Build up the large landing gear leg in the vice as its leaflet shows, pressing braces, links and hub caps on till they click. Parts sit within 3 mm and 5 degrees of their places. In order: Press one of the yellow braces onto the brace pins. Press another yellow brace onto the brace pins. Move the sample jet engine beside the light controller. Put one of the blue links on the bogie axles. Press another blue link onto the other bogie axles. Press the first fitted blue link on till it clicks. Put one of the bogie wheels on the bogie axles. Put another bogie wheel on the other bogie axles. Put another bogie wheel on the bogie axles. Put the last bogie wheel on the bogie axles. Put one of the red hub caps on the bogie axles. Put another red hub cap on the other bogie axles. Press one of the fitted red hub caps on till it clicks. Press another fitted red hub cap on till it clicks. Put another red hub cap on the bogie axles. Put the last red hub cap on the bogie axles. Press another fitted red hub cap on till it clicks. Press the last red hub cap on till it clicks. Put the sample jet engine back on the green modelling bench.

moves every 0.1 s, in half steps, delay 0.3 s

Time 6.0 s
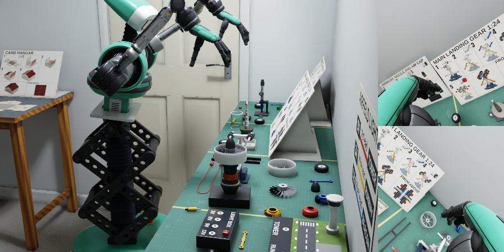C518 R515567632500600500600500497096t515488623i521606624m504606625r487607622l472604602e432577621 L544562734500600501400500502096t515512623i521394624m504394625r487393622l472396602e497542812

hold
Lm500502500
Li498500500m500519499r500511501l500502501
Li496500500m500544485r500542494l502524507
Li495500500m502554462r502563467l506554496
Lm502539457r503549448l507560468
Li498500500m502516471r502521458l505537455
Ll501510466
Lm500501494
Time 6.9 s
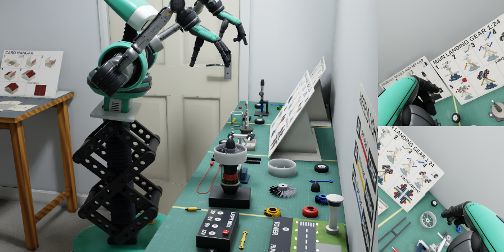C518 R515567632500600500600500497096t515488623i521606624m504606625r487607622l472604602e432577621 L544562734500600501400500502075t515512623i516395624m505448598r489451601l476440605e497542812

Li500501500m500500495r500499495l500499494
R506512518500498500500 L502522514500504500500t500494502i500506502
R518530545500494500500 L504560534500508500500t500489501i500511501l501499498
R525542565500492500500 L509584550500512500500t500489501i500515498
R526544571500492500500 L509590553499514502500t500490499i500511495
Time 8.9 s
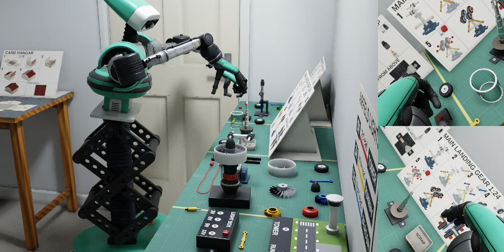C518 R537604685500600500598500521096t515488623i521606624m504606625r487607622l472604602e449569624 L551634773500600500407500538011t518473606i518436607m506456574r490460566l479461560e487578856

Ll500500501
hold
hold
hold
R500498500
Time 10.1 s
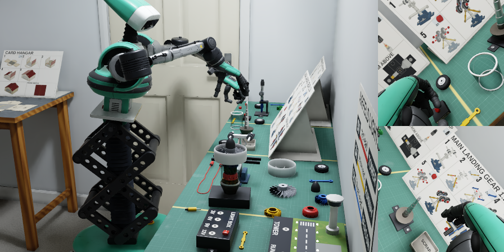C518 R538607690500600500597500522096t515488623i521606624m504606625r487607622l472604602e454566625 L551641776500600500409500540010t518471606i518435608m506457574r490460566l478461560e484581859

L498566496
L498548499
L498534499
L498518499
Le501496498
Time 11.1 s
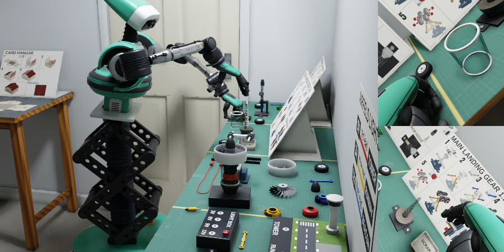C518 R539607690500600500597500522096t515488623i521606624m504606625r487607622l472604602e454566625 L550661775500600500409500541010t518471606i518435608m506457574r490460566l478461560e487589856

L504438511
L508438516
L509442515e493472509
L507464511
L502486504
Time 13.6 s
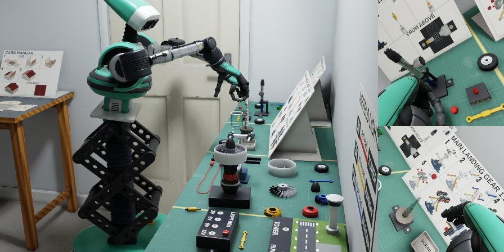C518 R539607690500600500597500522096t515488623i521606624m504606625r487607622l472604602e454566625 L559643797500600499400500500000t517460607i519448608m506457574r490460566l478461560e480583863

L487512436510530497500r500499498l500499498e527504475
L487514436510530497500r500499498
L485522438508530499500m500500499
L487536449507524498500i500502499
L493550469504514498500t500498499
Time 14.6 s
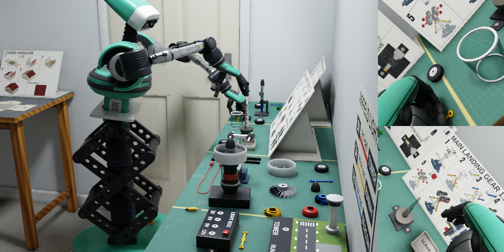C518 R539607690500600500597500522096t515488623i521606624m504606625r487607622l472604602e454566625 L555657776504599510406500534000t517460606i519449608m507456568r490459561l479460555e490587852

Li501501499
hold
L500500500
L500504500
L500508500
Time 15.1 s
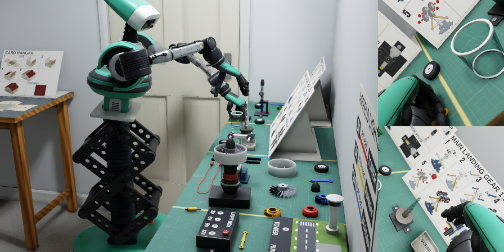C518 R539607690500600500597500522096t515488623i521606624m504606625r487607622l472604602e454566625 L554660776504599510406500534000t517461606i520449608m507456568r490459561l479460555e490589852

L500508500
L500508500i500502499e503494500
L500498500e500500500
hold
hold
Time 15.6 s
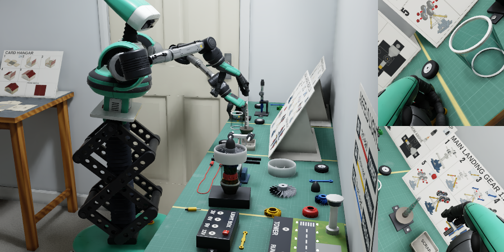C518 R538607690500600500597500522096t515488623i521606624m504606625r487607622l472604602e454566625 L555661776504599510406500534000t517461606i520449607m507456568r490459561l479460555e490589852

L500500500
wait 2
L493502492
L488502486
L485502483
L485502480
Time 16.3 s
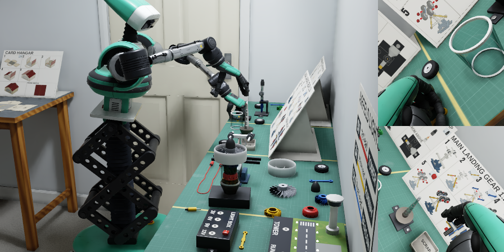C518 R539607690500600500597500522096t515488623i521606624m504606625r487607622l472604602e454566625 L555661776504599510406500534000t517461606i520449607m507456568r490459561l479460555e490589852

L483502479
L484502482
L484502482
L483502479
L483502479
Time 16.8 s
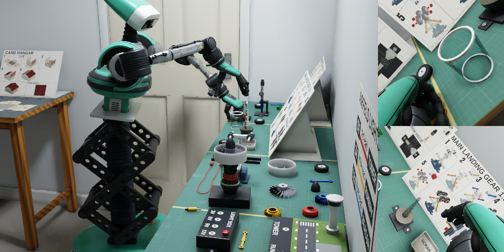C518 R538607690500600500597500522096t515488623i521606624m504606625r487607622l472604602e454566625 L551661771504599510406500534000t517461606i520449607m507456568r490459561l479460555e491590850

L485502483
L490502490
hold
hold
hold
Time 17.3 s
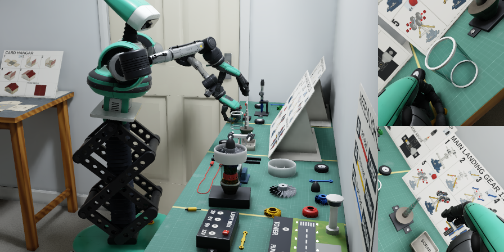C518 R538607690500600500597500522096t515488623i521606624m504606625r487607622l472604602e454566625 L547661766504599510406501534000t517461606i520449607m507456568r490459561l479460555e493591848

L500470503499500502500t501499499i500499500
L502438507t500504501i499494501m500500503r500500502l500500502e496470512
L512426520496504502500t500509502i499488501m500500505r500499503e486460524
L521434534492508504500t500510500i498488500m500500505r500499503e474466536
L528440545486512504500t500507500r500500502l500500502e466474540
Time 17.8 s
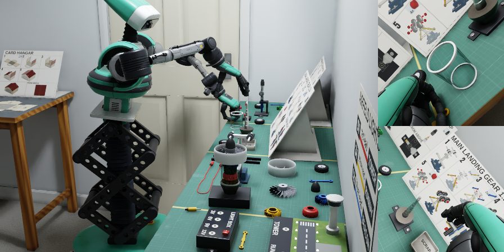C518 R539607690500600500597500522096t515488623i521606624m504606625r487607622l472604602e454566625 L547657766504600509406500534000t518461606i520448607m507456568r490459561l479460555e493591848

L530448546486512504500t500503499
L519468530492506504500t500500499r500501501
L507488511496502502500t500499500r500501501l500501501
L500498500
Lr500501501l501501501
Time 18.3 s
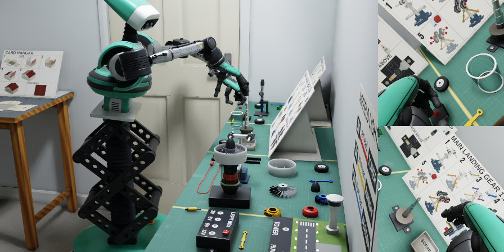C518 R539607690500600500597500522096t515488623i521606624m504606625r487607622l472604602e454566625 L553641776501600500409501542010t517471606i518435607m507457574r490459564l478460558e486583857

L498506499500498500500
L491532493500484500500
L481560485502470501500
L481574485500472500500
L489574489500480500500e515530481
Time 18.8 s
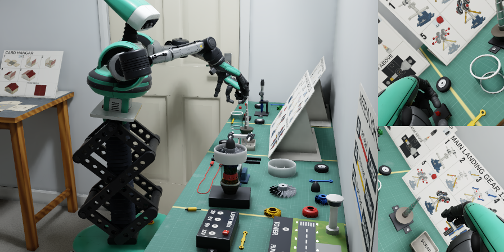C518 R539607690500600500597500522096t515488623i521606624m504606625r487607622l472604602e454566625 L553642776500600499408500540009t517470607i518435607m507457574r490460566l479461560e485582858

L494560495500488500500e510520487
L497542498
L497520500
L500506500
hold
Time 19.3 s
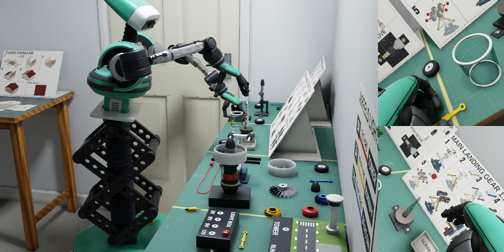C518 R539607690500600500597500522096t515488623i521606624m504606625r487607622l472604602e454566625 L549659773500600499402500522009t517470607i518435607m507457574r490460566l479461560e489590854

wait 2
L499502502
L499506502
L500510500
L498510499
L498510499
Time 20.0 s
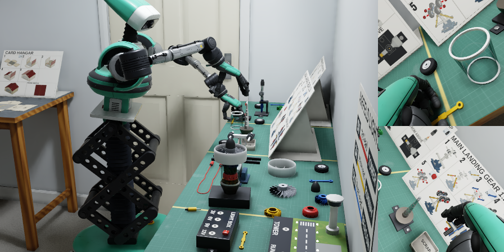C518 R539607690500600500597500522096t515488623i521606624m504606625r487607622l472604602e454566625 L549661773500600500402500522009t517470607i518435607m507457574r490460566l479461560e489591853

L500500500
Li500500501
hold
hold
Lt500501500
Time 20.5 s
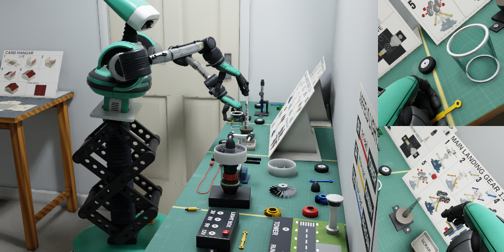C518 R538607690500600500597500522096t515488623i521606624m504606625r487607622l472604602e454566625 L549662773500600499402500522009t517470606i518435607m507457574r490460566l479461560e489592853

hold
Lt500496500i500504500
L497500500i500505500
L497502500t500496500
Lt500497500i500505500
Li500505500
Lt500498500
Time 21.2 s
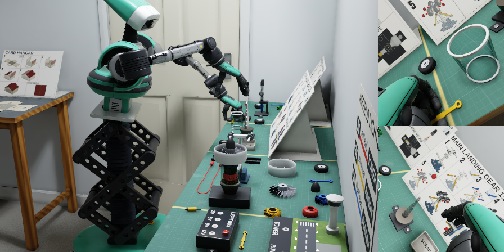C518 R539607690500600500597500522096t515488623i521606624m504606625r487607622l472604602e454566625 L549662773500600499402500522005t517468607i518438608m507457574r490460566l479461560e489592853

Lt500498500i500505500
Lt500502500i500501500
Lt501499499i501502499m500500499r500500499l500500499
Lt501497498i501503498m500500497r500500497l500500497
hold
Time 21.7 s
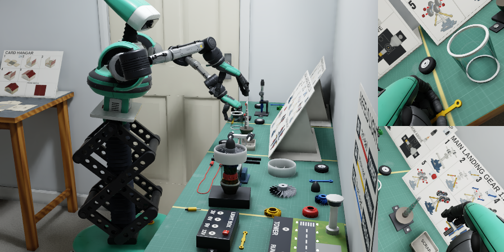C518 R539607690500600500597500522096t515488623i521606624m504606625r487607622l472604602e454566625 L549662773500600499402500522000t517465607i518444608m507457574r490460566l479461560e489592853

L500500500i500504499m500500497r500500497l501500497
Lt500497499m500500497r500500497l501499497
Lt500496498m500500497r500500497
Lt500495498i501504498m500500497r500500497l500500498
R500498500 L499490502i501505498m500500497r500500497l500500498
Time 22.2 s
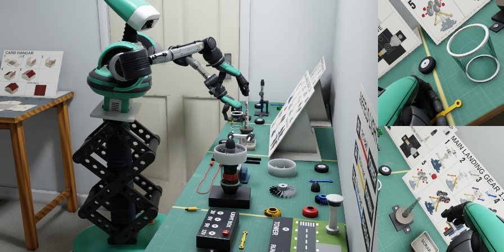C518 R538607690500600500597500522096t515488623i521606624m504606625r487607622l472604602e454566625 L549662773500600499402500522000t518465606i519444608m507456570r491460562l479461556e489592853

R500492500 L499452502
R500484500 L500414503m500500497r499499498l500499498
R499482502 L498400509
R499482502 L494404518502502501500e485458519
R500482500 L491408531502504501500m500499499r500498499l500499499e474456530
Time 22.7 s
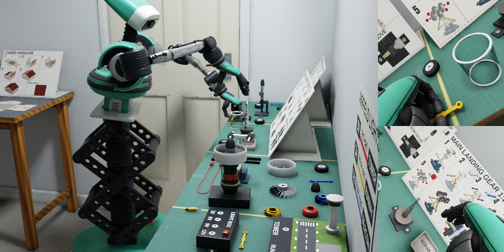C518 R539606690500600500597500522096t515488623i521606624m504606625r487607622l472604602e454566625 L549656773500600499402500522000t517465606i519445608m507456566r491460558l479460553e488590854

R500482500 L489410543500504500500
R499484502 L487412546500504500500
R499482502 L487412546
R500482500 L489412547502504501500
R501482498 L489412547
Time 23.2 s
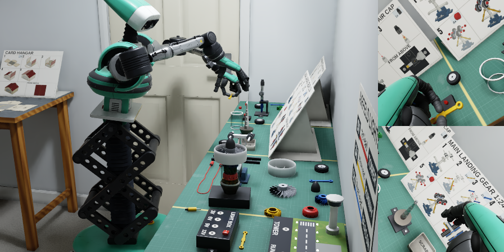C518 R539601690500600500597500522096t515488623i521606624m504606625r487607622l472604602e454565626 L547631781500600500403500524000t517465606i519445608m507455563r490458556l478459551e482580861

R500484500 L489412547502504501500
R500484500 L489414547e465474518
R500482500 L489412547500504500500
R499484502 L489422540
R497494500 L493460522
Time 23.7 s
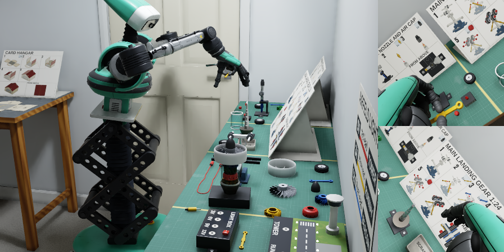C518 R539597690500600500597500522096t515488623i521606624m504606625r487607622l472604602e454563626 L544607793500600500404500528000t517465606i519445608m507455563r490458556l478459551e472574868

L499488507
hold
hold
R500498500 L498498499
B500496499
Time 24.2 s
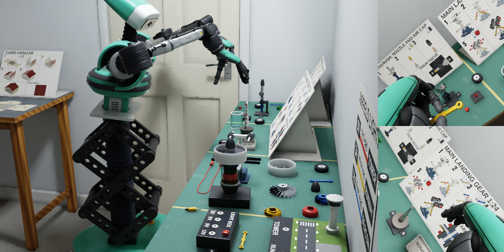C518 R538594690500600500597500522096t515488623i521606624m504606625r487607622l472604602e454562627 L542595800500600500404500529000t517465606i519444608m507455563r490458556l478459551e467571870

B499490497
B498484496
B498478495
B497472493
B496466491
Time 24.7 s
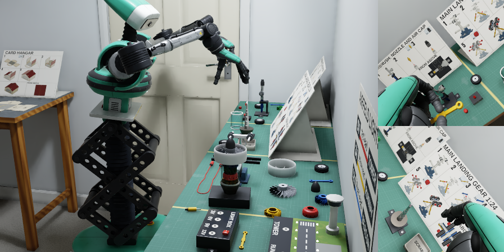C518 R538594687500600499598500522096t515488623i521606624m504606625r487607622l472604602e454561625 L542595797500600500404500530000t517465606i519444608m507455563r490458556l478459551e467571868

B496462490
B496457489
B495453488
B494449487
B494446486
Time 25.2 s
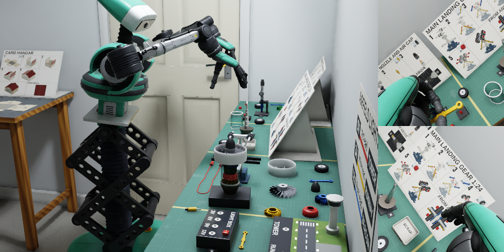C518 R533594666500600499598500519096t515488623i521606624m504606625r487607622l472604602e448561608 L541594775500600500405500532000t517465606i519444608m507455563r490458556l478459551e468571851

B494443486
B494441485
B494440484
B494439484
B493439485
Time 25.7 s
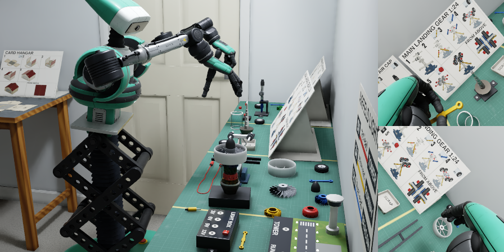C518 R525594632500600500599500514096t515488623i521606624m504606625r487607622l472604602e437561579 L538594741500600500407500537000t517465606i519444608m507455563r490458556l478459551e469571821

B493440485
B494442485
B494444486
B494447486
Lt501496498i501505496r500499499l500499500 B495450487
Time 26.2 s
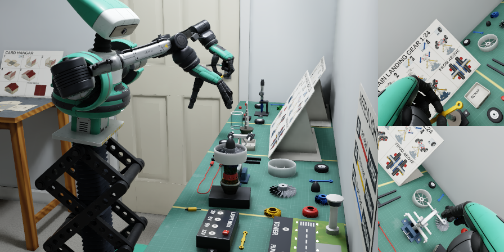C518 R512594593500600500600500508096t515488623i521606624m504606625r487607622l472604602e422562546 L532594701500600500409500543000t517465606i519444608m507455563r490458556l478459551e468571785

B495453488
B495457489
B496463490
L500500503 B497468492
B498473494
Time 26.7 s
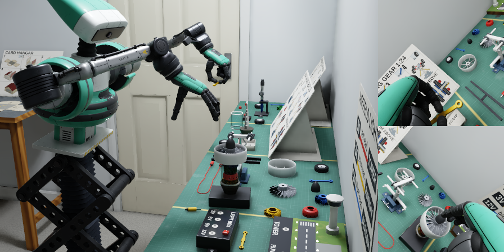C518 R501594562500600500600500503096t515488623i521606624m504606625r487607622l472604602e407562518 L525594669500600500412500547000t518465606i519445608m507455563r490457556l478458551e466571755

B498479495
B498486496
B499492498
hold
hold
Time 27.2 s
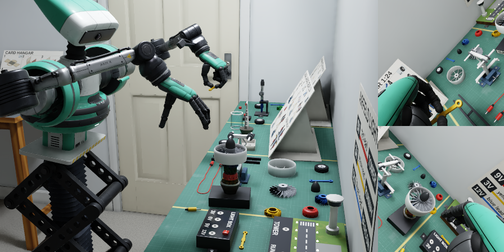C518 R494594545500600500600500500096t515488623i521606624m504606625r487607622l472604602e398562502 L521594651500600500413500549000t518465606i519445607m507455563r490457556l478458551e464571737

hold
hold
hold
hold
Ri498500500m500487500r500495501
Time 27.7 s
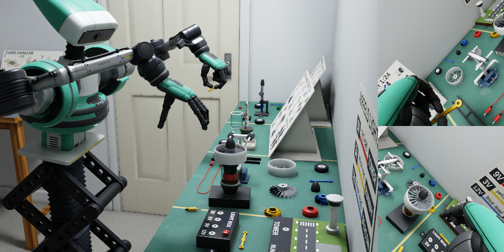C518 R493594544500600500600500500096t515488623i521606624m504606625r487607622l472604602e397561501 L521595650500600500413500549000t518465606i519445607m507455563r490457556l478458551e463571735

Ri496500500m500461491r500472499l501485506
Ri495500500m501444468r501440477l505454502
Rm502456454r502443452l507438477
Ri498500500m502479462r505469449l506455454
Rm501495481r502494470l504484459
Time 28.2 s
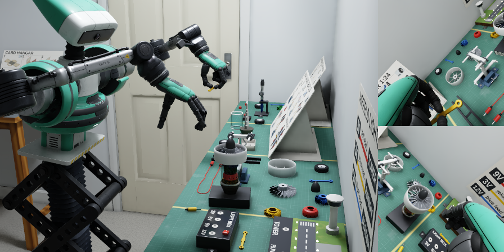C518 R493594544500600500600500500088t515488623i518605624m504576620r487585622l473594607e397561501 L521595650500600500413500549000t518465606i519445607m507455563r490457556l478458551e463571735

Rr500500493
Rm500500498r500500498l501500497
Rr500500498l501500498 B501498503
Rr500500498 B505488513
Rr500500499 B510474530
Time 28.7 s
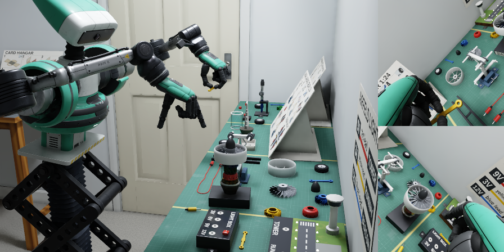C518 R493594544500600500600500500072t515488623i515606624m506543575r490540569l478539562e397561501 L521595650500600500413500549000t518465606i519445607m507455563r490457556l478458551e463571735

B516462545
B520454555
B523450559
B522451558
B519458551
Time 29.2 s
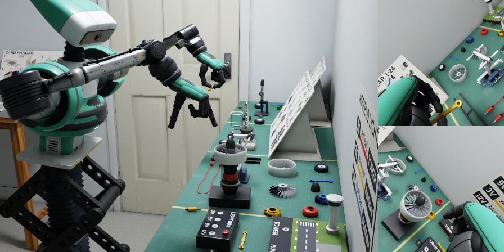C518 R503594542500600499599500510072t515488623i515606624m506544574r490540567l479539560e409561491 L520594650500600500408500540000t518465606i519445607m507455563r490457556l478458551e456571730

B513469538
B507483521
hold
hold
hold
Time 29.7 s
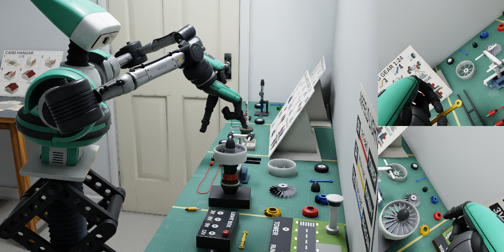C518 R523595539499600500596501528072t515488623i515606624m506544574r490540567l479539560e440561472 L520595648500600500403500523000t518465606i519445607m507455563r490457556l478458551e441571716

hold
hold
hold
hold
hold
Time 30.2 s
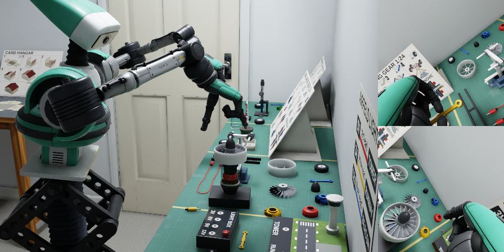C518 R522594540500600500596500528072t515488623i515606624m506544574r490540567l479539560e442561471 L519594650500600500403500523000t518465606i519445607m507455563r490457556l478458551e440571715

hold
R500502497
R503510487500496500500t500505501i500496501
R504520478498490499500
R505524474498488499500t500505501i500495501
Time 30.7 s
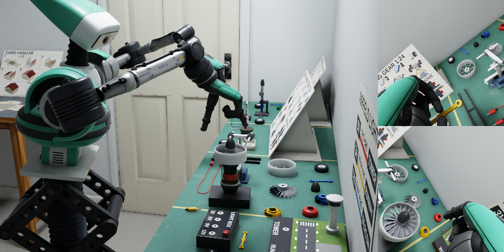C518 R522594540500600500596500528072t515488623i515606624m506544574r490540567l479539560e442561471 L519594650500600500403500523000t518465606i519445607m507455563r490457556l478458551e440571715

R505524474498490499500t500507501i500492501
R507524475500490500500t500506500
R505524474498488499500t500505500i500495500
R505524474498488499500t500504500i500496500
R504524475498490499500t500505499i500496499
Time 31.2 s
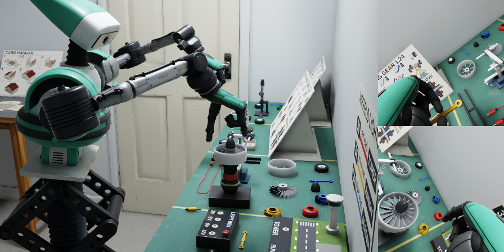C518 R524600534501600498593500536059t515496625i515596626m506544574r490540567l479539560e439565469 L519594649500600500403500523000t518465606i519445607m507455563r490457556l478458551e440571715

R505524474500490497500i500496497
R505524474500488497500t500505496i500495493
R505524474500488500500t500505493i500495492
R505524474500490500500i499496492
R507524475498490499500t499503493i499496493
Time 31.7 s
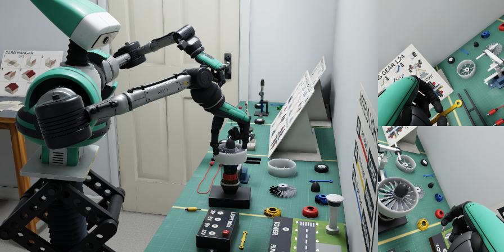C518 R525606527502600498589499546047t515504624i516588623m506544574r490540567l479539560e436569468 L519594649500600500403500523000t518465606i519445607m507455563r490457556l478458551e440571715

R506524477498488499500t500505491i500496492
R505524474498488499500t500505492i501496494
R505524474498490499500t501505494i501496497
R505524474498490499500t501504497i501495499
R505524474498490499500t501505498
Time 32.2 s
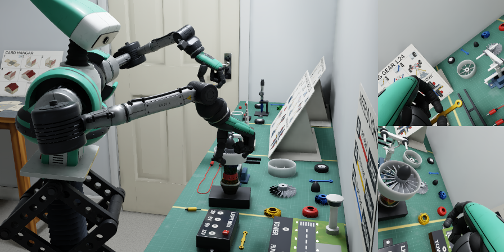C518 R527613520503600497583499556035t515512611i515580610m506544574r490540567l479539560e434572467 L519594649500600500403500523000t518465606i519445607m507455563r490457556l478458551e440571715

R505524474498490499500i500495500
R505524474498488499500t500505500i500495500
R505524474498488499500t500504500i500495500
R507524475498490499500i501495500
R507524475498490499500t501502500i501495500
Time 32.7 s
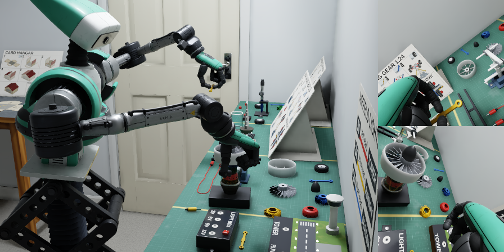C518 R529620513504600496577499564024t516519607i516573608m506544574r490540567l479539560e432574466 L519594649500600500403500523000t518465606i519445607m507455563r490457556l478458551e440571715

R505524474498488499500t501502500i501495500
R505524474498488499500t500503500i500495500e502494501
R505524474498490499500t500504500i500495500e504490501 Le499494502
R505524474498490499500t500504500i500495500
R505524474498488499500t501504500i501495500
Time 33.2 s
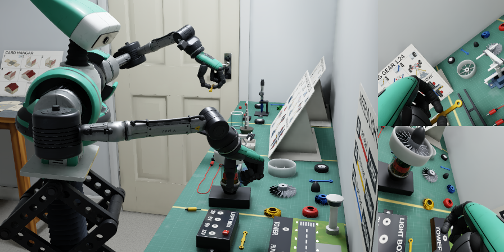C518 R530626506506600495570500572015t517524607i518565608m506544574r490540567l479539560e433575466 L519595649500600500403500523000t518465606i519445607m507455563r490457556l478458551e440571715

R507524475498488499500t501504500i501494500
R505524474498490499500t500504500i501494500
R505524474498490499500t500504499i501494499
R504524475498488499500t500504499i501495499
R505524474498488499500t500504500i500497500
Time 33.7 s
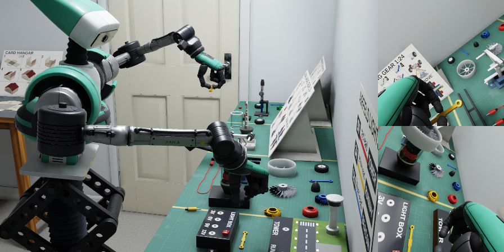C518 R532633499507600495562500579005t518530607i519557608m506543574r490540567l479539560e435573467 L519595649500600500403500523000t518465606i519445607m507455563r490457556l478458551e439570715

R505524474500490500500t500504500
R505524474500490500500t500504500
R506522477498490499500t500504500
R504512485498494499500t500505500
Rt500505500
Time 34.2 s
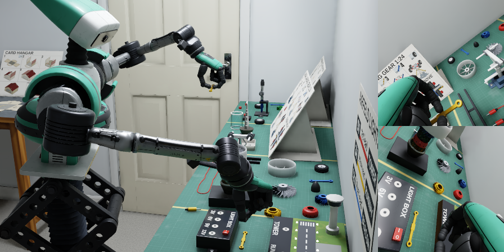C518 R534640492508600495554500584000t518537607i519551608m506543574r490540567l479539560e438574468 L519594649500600500403500523000t518465606i519445607m507455563r490457556l478458551e439570715

Rt500503498i500497498r500500499
Rm500500497r500500497l500500498
R496504502l500500497
R484530510i501497498m500500497r500500497
R474556520m500500497r500501498l500501498e491502495
R476562517m500500497r500501498l500501498e498498499
